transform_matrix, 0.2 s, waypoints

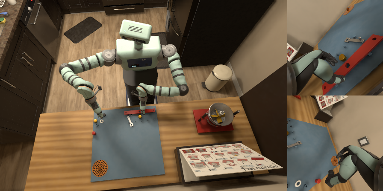R 508 -295 286, 3 -14 -99, 91 42 -3, 28, tips 13 12 90, 13 67 92, 5 36 62. L 429 -16 51, 0 0 -100, -100 0 0, 43, tips 13 -12 105, 18 -67 106, 4 -67 105. Base. Camera 847 -36 1207, -43 3 -90, 10 99 -1
right matrix: -0.420 0.907 0.028 0.508 0.897 0.420 -0.138 -0.295 -0.137 -0.033 -0.990 0.286; gripper: 0.028; thumb: 0.013 0.012 0.090; index: 0.013 0.067 0.092; middle: 0.005 0.036 0.062
left matrix: -0.004 -1.000 0.001 0.429 -1.000 0.004 0.004 -0.016 -0.004 -0.001 -1.000 0.051; gripper: 0.043; thumb: 0.013 -0.012 0.105; index: 0.018 -0.067 0.106; middle: 0.004 -0.067 0.105
base: 0.000 0.000 0.000

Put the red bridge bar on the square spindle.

right matrix: -0.420 0.907 0.028 0.508 0.897 0.420 -0.139 -0.295 -0.138 -0.034 -0.990 0.286; thumb: 0.012 0.011 0.090; middle: 0.005 0.037 0.062
left matrix: -0.004 -1.000 0.001 0.430 -1.000 0.004 0.004 -0.016 -0.004 -0.001 -1.000 0.044; thumb: 0.013 -0.011 0.105; middle: 0.003 -0.068 0.105
